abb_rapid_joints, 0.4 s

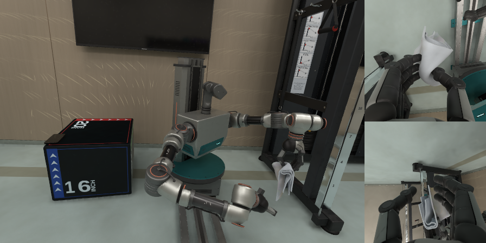R joints 74 61 -84 92 -47 51 20, 585 -201 353, 15 80 -57, -98 19 0, 36, tips 0 -28 145, 23 26 146, 0 26 146, -23 26 146. L joints 103 5 -82 58 -83 104 -92, 593 -14 489, 0 0 -100, -83 -56 0, 16, tips 0 16 145, 23 -15 147, 0 -17 147, -23 -15 147. Torso joints 29. Base. Camera 788 -987 944, -66 69 -29, 71 71 6
T_ROB_R: MoveAbsJ [73.5,61.0,-84.4,92.4,-47.2,50.9,19.9], vmax, fine, tool0;
T_ROB_R: g_MoveTo 35.9;
T_ROB_R: Set_thumb [0.0,-27.6,144.8];
T_ROB_R: Set_index [23.0,26.0,146.3];
T_ROB_R: Set_middle [0.0,26.0,146.3];
T_ROB_R: Set_ring [-23.0,26.0,146.3];
T_ROB_L: MoveAbsJ [103.3,5.3,-82.5,57.8,-83.3,104.3,-91.9], vmax, fine, tool0;
T_ROB_L: g_MoveTo 16.2;
T_ROB_L: Set_thumb [0.0,16.5,145.2];
T_ROB_L: Set_index [23.0,-14.9,146.8];
T_ROB_L: Set_middle [0.0,-17.5,147.3];
T_ROB_L: Set_ring [-23.0,-14.9,146.9];
Set_torso [28.6];
Set_base [0.0,0.0,0.0];

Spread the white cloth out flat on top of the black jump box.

T_ROB_R: g_MoveTo 36.4;
T_ROB_R: Set_thumb [0.0,-27.9,144.9];
T_ROB_R: Set_index [23.0,26.4,146.4];
T_ROB_R: Set_middle [0.0,26.4,146.4];
T_ROB_R: Set_ring [-23.0,26.4,146.4];
T_ROB_L: g_MoveTo 12.7;
T_ROB_L: Set_thumb [0.0,14.2,145.2];
T_ROB_L: Set_index [23.0,-13.7,145.7];
T_ROB_L: Set_middle [0.0,-15.9,146.2];
T_ROB_L: Set_ring [-23.0,-14.4,146.8];
